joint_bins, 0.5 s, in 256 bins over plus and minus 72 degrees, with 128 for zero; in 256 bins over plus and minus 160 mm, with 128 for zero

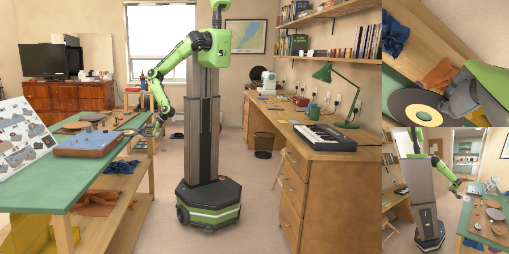R joints -39 41 93 -80 -42, 57 -558 5, -44 -89 -15, 11 11 -99, 0, tips 16 41 124, 16 53 125, 6 45 62, -10 43 56. Torso joints 800. Base. Camera 1560 -1059 475, -83 48 -27, 50 87 0

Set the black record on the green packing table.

121 129 133 134 127 0 127 122 130 127 132 130 128 128 128 128 128 128 128 128 128 128
